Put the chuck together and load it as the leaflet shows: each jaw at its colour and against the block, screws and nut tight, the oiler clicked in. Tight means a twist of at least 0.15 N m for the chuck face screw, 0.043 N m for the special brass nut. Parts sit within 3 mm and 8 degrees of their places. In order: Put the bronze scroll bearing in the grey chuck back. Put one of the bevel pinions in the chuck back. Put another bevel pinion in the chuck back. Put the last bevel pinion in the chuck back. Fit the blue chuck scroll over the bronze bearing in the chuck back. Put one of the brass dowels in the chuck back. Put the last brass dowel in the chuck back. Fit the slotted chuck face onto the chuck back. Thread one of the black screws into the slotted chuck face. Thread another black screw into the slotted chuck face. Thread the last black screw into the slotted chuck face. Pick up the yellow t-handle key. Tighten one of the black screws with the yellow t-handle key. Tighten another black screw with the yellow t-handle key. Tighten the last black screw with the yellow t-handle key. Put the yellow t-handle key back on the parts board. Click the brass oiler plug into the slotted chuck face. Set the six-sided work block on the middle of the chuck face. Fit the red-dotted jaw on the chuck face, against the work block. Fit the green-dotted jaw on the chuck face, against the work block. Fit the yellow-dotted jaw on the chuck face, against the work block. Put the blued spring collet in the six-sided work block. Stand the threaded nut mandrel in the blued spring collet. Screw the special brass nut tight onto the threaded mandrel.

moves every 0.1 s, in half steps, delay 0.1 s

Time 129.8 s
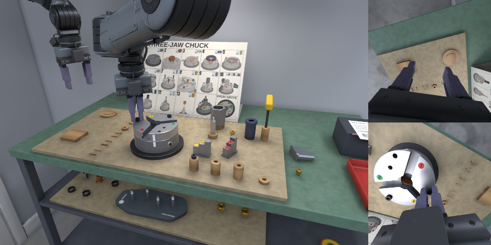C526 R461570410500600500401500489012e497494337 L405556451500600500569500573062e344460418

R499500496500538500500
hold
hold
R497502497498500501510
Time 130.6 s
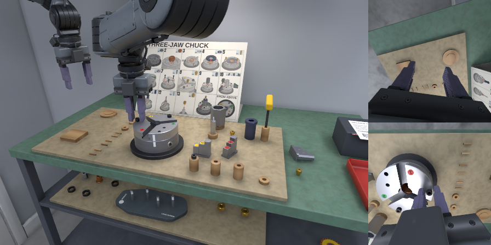C526 R460571410500600500401500513022e496494337 L405556451500600500569500573062e344460418

R501498502500456500500e507502502
R501500502500418500500
R500500500500396500500
R502500499500388500500
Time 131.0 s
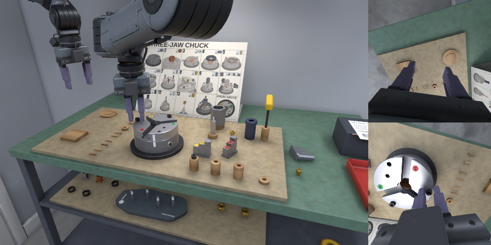C526 R460571410500600500404500471021e501495337 L404556451500600500569500573062e344460418

R500500500500386500500
R500500500501386502500
R500500500501386502500
R500500500500386500500
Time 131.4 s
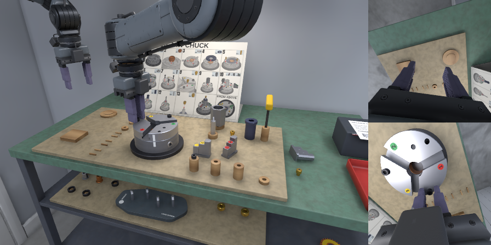C526 R461571410500600500452500412021e508496337 L405556451500600500569500573062e344460418

R501500502500386500500
R500500500498386501500
R500500500498386501500
R498500501498386501500
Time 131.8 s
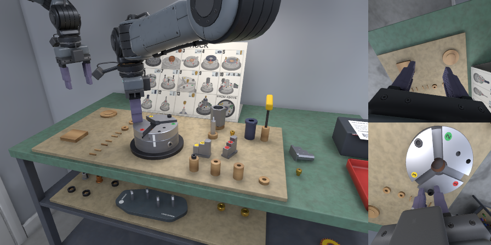C526 R461571410501600500547500412021e514496339 L405556451500600500569500573062e344460418

R498500501501386502500
R500500500501386502500
R502500499498386501500
R501500502499388498500e511496537
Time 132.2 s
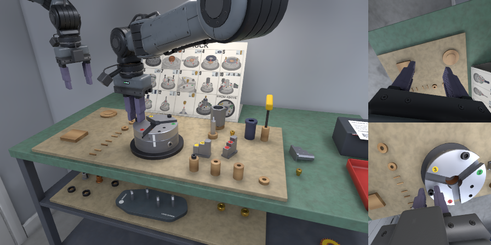C526 R461571410500600500598500480021e517496343 L405556451500600500569500573062e344460418

R498500501500386500500
R500500500498386501500
R499500498498386501500
R498500501500386500500e516486558
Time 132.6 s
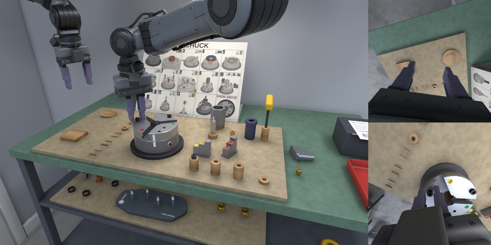C526 R461571410500600500584500554021e519495350 L405556451500600500569500573062e344460418

R503500501500386500500
R501500502500386500500
R499500498497388499500
R500500500497388499500
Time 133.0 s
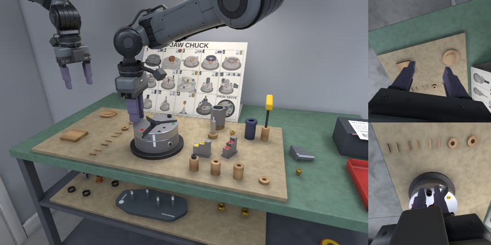C526 R460571410500600501511499599021e524491363 L405556451500600500569500573062e344460418

R498500501500386500500
R500500500500386500500
R502500499498386501500
R500500500498386501500
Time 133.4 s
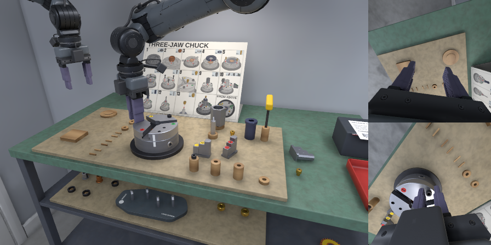C526 R460571410500600501431500572021e527485377 L405556451500600500569500573062e344460418

R500500500500386500500
R498498501500386500500
R498498501500386500500
R500500500500386500500
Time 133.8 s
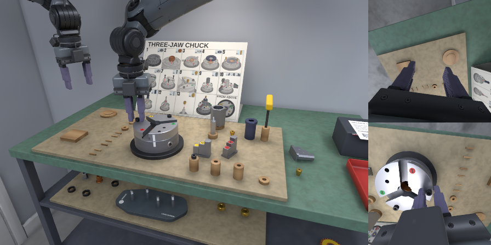C526 R461571410500600500400500493021e528477388 L405556451500600500569500573062e344460418

R500500500500386500500
R498498501498386501500
R500500500498392501500
R500500500500404500500
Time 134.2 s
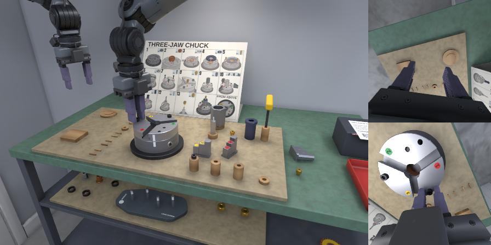C526 R460571410500600500451500413021e526466400 L405556451500600500569500573062e344460418

R500500500500442500500
R500500500500482500479
R500500500500498500500
hold
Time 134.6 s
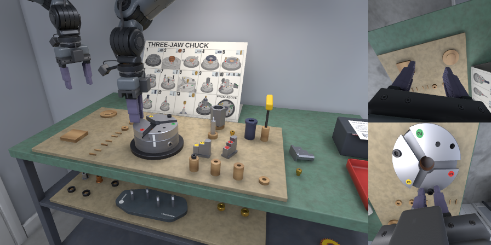C526 R461571410500600500484500401021e524463402 L405556451500600500569500573062e344460418

hold
hold
hold
R501500502500506500500
